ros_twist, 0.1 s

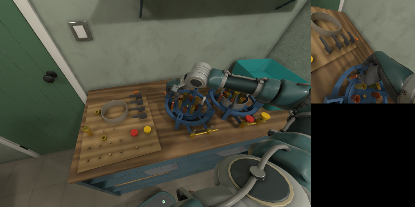R 470 -322 138, 1 0 -100, 99 14 1, 12, tips 15 28 124, 15 66 126, 7 44 71, -10 40 65, -22 40 58. Base. Head -28 48. Camera 122 -42 582, 59 -31 -75, -47 -88 0

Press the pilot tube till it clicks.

twist: {linear: {x: 0.002, y: 0.004, z: -0.036}, angular: {x: 0.00, y: 0.00, z: 0.00}}
gripper: {position: 0.011}
thumb: {thumb_x: 0.000, thumb_y: 0.000, thumb_z: 0.000}
index: {index_x: 0.000, index_y: 0.000, index_z: 0.000}
middle: {middle_x: -0.005, middle_y: -0.002, middle_z: 0.017}
ring: {ring_x: 0.000, ring_y: 0.000, ring_z: 0.000}
little: {little_x: 0.000, little_y: 0.000, little_z: 0.000}
cmd_vel: {linear: {x: 0.000, y: 0.000}, angular: {z: 0.00}}
head: {pan: 0.00, tilt: 0.00}
